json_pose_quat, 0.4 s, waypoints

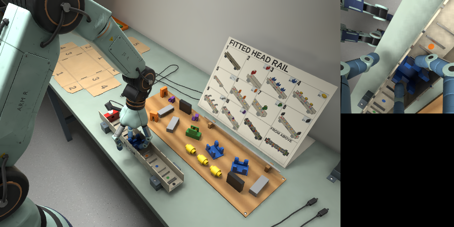R 357 16 51, -25 5 -97, 95 -18 -26, 63, tips 0 -41 147, 32 22 145, -31 22 145. Base. Camera -44 -484 752, 57 46 -67, 61 -79 -2
{"arm": {"position": [0.357, 0.016, 0.051], "rotation": [0.101, -0.764, -0.632, 0.082], "gripper": 0.063, "thumb": [0.000, -0.041, 0.147], "index": [0.032, 0.022, 0.145], "middle": [-0.031, 0.022, 0.145]}, "base": [0.000, 0.000, 0.000]}

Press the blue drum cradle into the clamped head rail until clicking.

{"arm": {"position": [0.368, 0.015, 0.075], "rotation": [0.087, -0.766, -0.633, 0.072], "gripper": 0.065, "index": [0.035, 0.020, 0.146], "middle": [-0.035, 0.020, 0.146]}}
